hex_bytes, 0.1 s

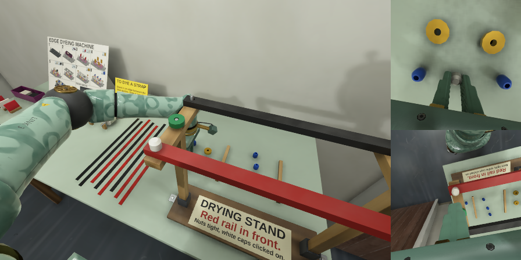R 255 99 43, 1 100 2, -93 0 38, 0. L -24 521 425, 1 100 1, -38 1 -93, 17. Base. Head 22 43. Camera 1338, 0 69 73, 100 0 0

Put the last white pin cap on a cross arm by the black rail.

800800800800800800FFF800800800800800800FFF800800800800800
